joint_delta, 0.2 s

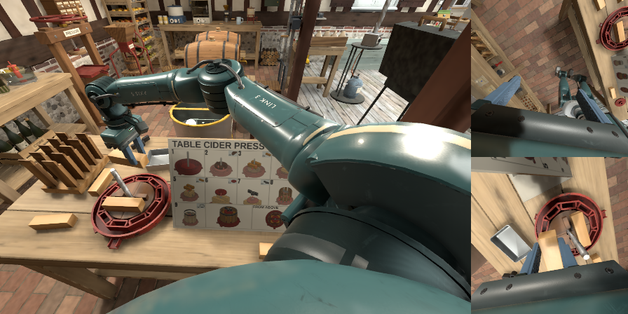R joints 93 17 -104 52 -79 82 4, 608 -149 202, -1 0 -100, -51 86 0, 34. L joints 4 136 18 96 140 -102 18, 333 363 536, 0 0 -100, 0 -100 0, 110. Torso joints 463. Base. Head -46 43. Camera 87 -59 596, 51 -53 -68, -72 -70 0

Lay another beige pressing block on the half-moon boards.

R455463498450485468391467 B500500500
